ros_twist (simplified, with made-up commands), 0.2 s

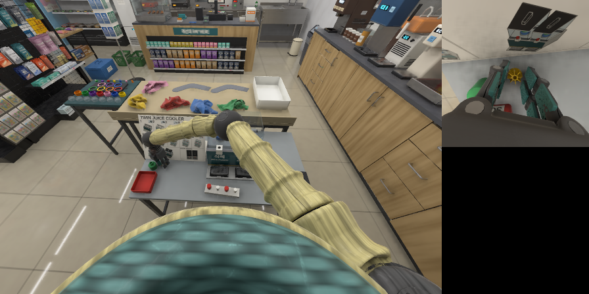R 659 397 22, 0 0 -100, -41 -91 0, 34. Base. Head 1 50. Camera 128 2 843, 64 2 -77, 3 -100 0

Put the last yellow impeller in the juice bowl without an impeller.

twist: {linear: {x: 0.002, y: -0.001, z: -0.015}, angular: {x: -0.01, y: 0.02, z: 0.01}}
gripper: {position: 0.034}
cmd_vel: {linear: {x: 0.000, y: 0.000}, angular: {z: 0.00}}
head: {pan: 0.00, tilt: 0.00}
